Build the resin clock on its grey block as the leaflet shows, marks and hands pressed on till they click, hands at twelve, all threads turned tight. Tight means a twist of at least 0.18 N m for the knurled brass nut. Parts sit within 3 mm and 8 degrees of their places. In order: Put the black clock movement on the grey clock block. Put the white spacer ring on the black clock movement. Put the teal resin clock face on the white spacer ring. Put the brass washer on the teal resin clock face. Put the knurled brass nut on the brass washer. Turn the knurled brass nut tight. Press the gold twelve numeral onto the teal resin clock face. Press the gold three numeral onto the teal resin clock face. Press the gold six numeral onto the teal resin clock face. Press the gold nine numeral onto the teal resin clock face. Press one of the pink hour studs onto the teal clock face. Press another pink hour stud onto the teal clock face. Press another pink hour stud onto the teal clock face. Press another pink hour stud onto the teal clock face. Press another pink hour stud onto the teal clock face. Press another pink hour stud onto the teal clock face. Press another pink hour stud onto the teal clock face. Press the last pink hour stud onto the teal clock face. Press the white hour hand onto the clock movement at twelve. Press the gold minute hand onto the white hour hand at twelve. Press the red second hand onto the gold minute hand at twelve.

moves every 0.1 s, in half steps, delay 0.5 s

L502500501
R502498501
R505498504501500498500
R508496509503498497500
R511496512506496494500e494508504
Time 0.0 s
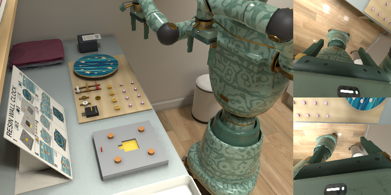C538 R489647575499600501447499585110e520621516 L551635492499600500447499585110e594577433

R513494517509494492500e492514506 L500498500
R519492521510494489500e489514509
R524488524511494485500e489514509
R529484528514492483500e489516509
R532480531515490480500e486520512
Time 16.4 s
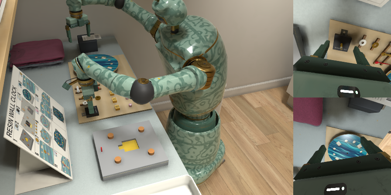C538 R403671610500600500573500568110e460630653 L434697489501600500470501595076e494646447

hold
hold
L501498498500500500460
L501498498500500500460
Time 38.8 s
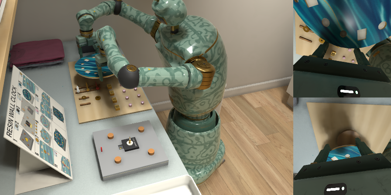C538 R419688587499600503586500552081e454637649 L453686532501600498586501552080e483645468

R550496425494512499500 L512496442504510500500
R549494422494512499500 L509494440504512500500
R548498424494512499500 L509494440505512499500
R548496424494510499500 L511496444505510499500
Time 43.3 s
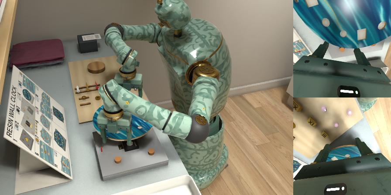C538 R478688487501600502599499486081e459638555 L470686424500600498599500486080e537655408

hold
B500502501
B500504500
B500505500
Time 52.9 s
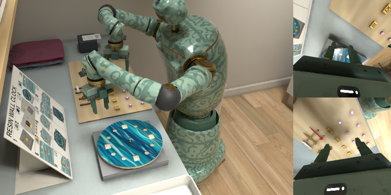C538 R461677534500600500599500489080e446631601 L449680466500600500577500563040e514641432

R456488592 L447502592501436503500
R456490592 L447504592499434502500
R456490592 L449512588499434502500
R454488591 L459540571501450503500
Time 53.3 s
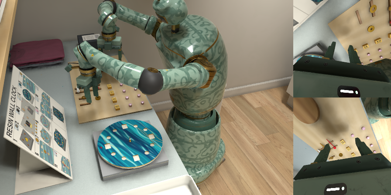C538 R451675554500600500599500489080e447630623 L438681486500600499538501592040e501634446

R454488591 L472568549501468503500
R455488590 L486570524501484503500
R460490585 L496554507
R467490569501500503500 L502530501
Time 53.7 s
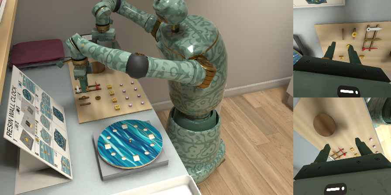C538 R441673577500600500599500489080e454631646 L425683509501600499483501599040e487630472

R476492551
R487496527
hold
R500498500
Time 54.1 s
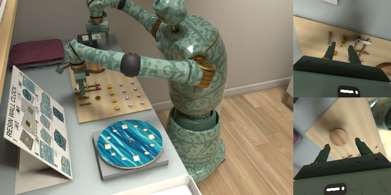C538 R431671596501600500599499489080e463633659 L421697516500600500468501595040e483638477

R502498501
hold
hold
hold
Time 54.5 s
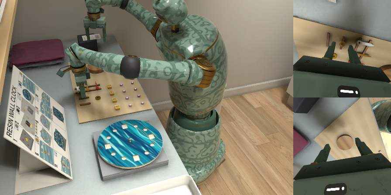C538 R428671603500600500599500489080e465634662 L421698516500600500469500595040e483638477

R501498503 L502498501
hold
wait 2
R501498498 L502510501
L502520501
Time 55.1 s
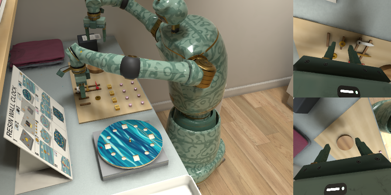C538 R428671603500600500599500489080e465634662 L421698516500600500469500595040e483638477

L502522501
L503516502
L502510501
hold
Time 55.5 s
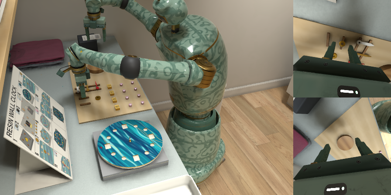C538 R428671604500600500599500489080e465634662 L421698516500600500469500595040e483638477

hold
hold
L502498501500500500460
hold
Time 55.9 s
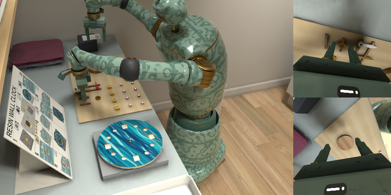C538 R428671603500600500599500489080e465634662 L422702516500600500469500595040e482640477

hold
hold
L502482501
L502452501
L506426494
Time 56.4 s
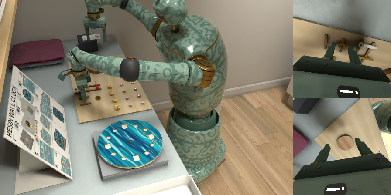C538 R428671603500600500599500489080e465634662 L421703516500600500469500595021e482641477

L513410482
L527424460
L547452435
L560480419
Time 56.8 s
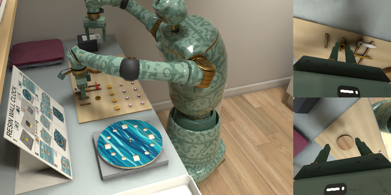C538 R428671603500600500599500489080e465634662 L421700516500600500469500595021e482640477

L564492412
L566498413
L566500413
L565502411
